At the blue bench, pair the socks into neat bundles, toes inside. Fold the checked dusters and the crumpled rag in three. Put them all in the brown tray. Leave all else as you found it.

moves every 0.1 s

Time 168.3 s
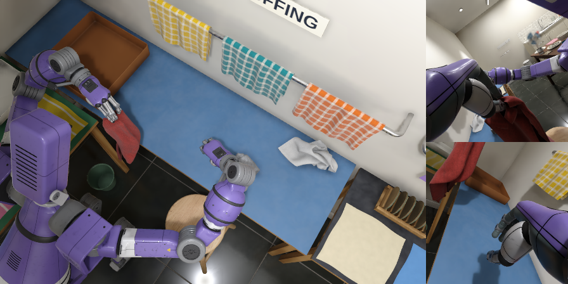C569 R498796348486597520444475579026t515526625i521567625m504568625r488568621e484792271 L420754367540584463439555557000t517462624i521447626m509447627r488453622e334778408

R508499512 L508499512 B485500500
R509500514 L509500513 B484499500
R509500514 L509501514 B484499500
R508500512 L509500513 B484500500
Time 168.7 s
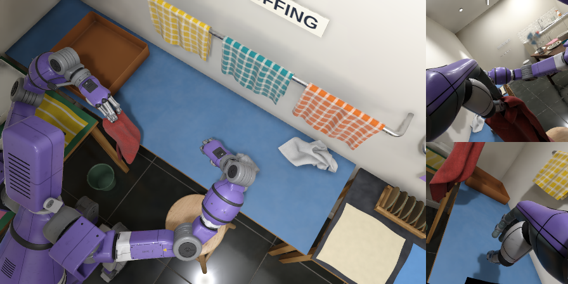C569 R498796348486597520444475579026t515526625i521567625m504568625r488568621e481791273 L420754367541584463439555557000t517462624i521447626m509447627r488453622e334778402

R508500512 L508500512 B485500500
R507500512 L507500511e504495499 B487500500
R507500510e499492512 L507500510e503496498 B489500500
R506501508 L506500508 B490500500
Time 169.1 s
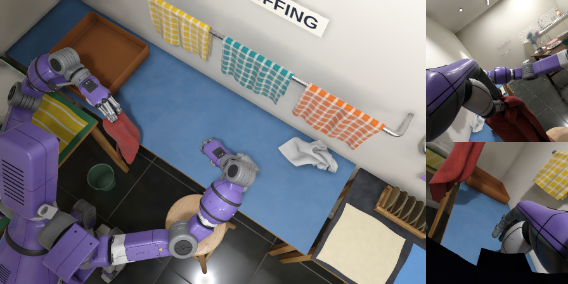C569 R498795348486597520444475579026t515526625i521567625m504568625r488568621e477789275 L420754367541584463439555557000t517462624i521447626m509447627r488453622e333776397

R503499506 L503500506 B493500500
R502501503 L502500504 B495500500
hold
R501500501
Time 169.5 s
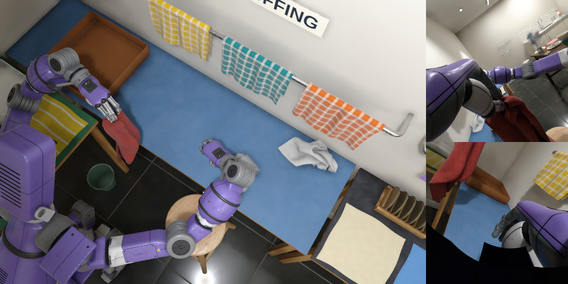C569 R498795348486597520444476579026t515526625i521567625m504568625r488568621e476787275 L420754367541584463439555557000t517462624i521447626m509447627r488453622e333776395

hold
hold
L500500500
hold
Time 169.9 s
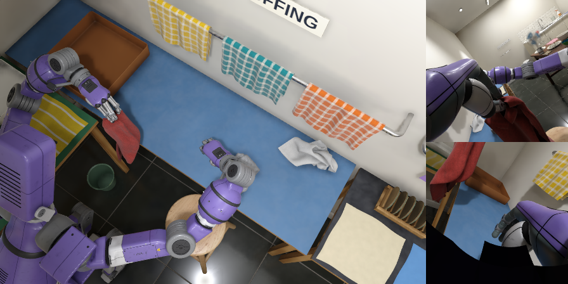C569 R498795348486597520444476579026t515526625i521567625m504568625r488568621e476787275 L420754367541584463439555557000t517462624i521447626m509447627r488453622e333776395

hold
hold
hold
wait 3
L499500500500498500500
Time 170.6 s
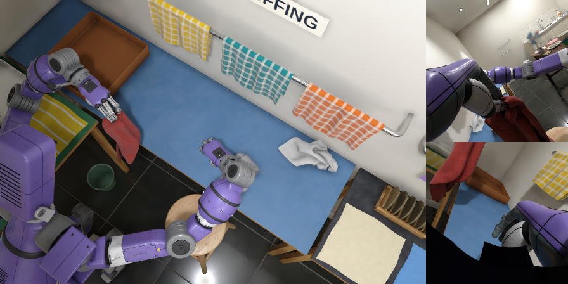C569 R498795348486597520444476579026t515526625i521567625m504568625r488568621e476787275 L420754367541584463439555557000t517462624i521447626m509447627r488453622e333776395

L497501500500495500500
L495503500500491501500
L494504500500489501500
L494504500500488501500
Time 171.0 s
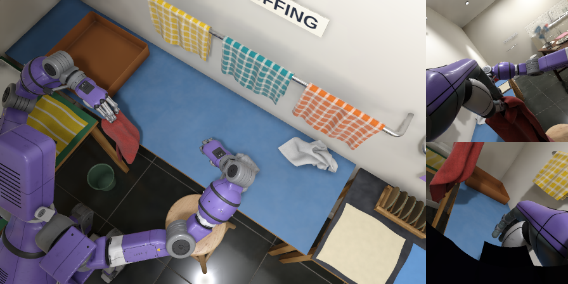C569 R498795348486597520444475579026t515526625i521567625m504568625r488568621e476787275 L418755367543584467433554551000t517462624i521447626m509447627r488453622e328777395

L494504500500488501500
L494504500500488500500
L494505500500488500500
L494505500500488501500
